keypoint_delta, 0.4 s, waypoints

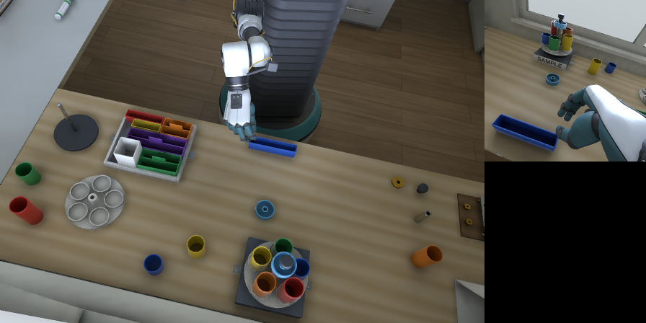R 104 877 560, 38 92 -12, -24 -2 -97, 14, tips 15 33 124, 24 61 125, 7 62 125, -10 40 66, -21 39 59. Base. Camera 1737, 7 88 47, 100 -8 0

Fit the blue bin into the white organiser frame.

R586508480463512520461514511t500500500i500499500m500500500r500500500l500500500 B500500500
